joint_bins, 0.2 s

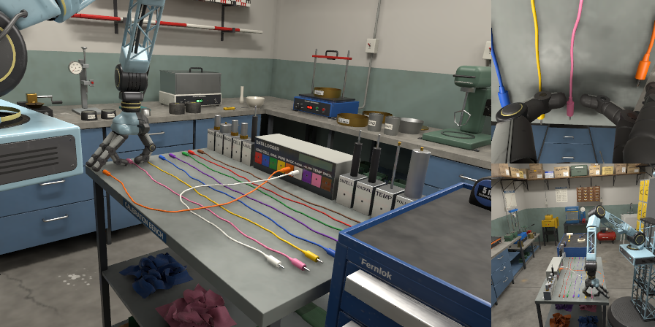R joints -8 53 34 108 -47 36 -99, 569 357 854, -3 1 -100, -99 15 3, 22, tips 0 -23 157, 30 124 157, 0 22 160, -30 122 159. Torso joints 575. Base. Camera -106 -686 1242, 74 61 -29, 65 -76 6

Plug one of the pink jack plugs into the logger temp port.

128 127 128 129 128 128 128 31 128 131 127 128 128 128 128 126 128 128 128 128 128 128 128 128
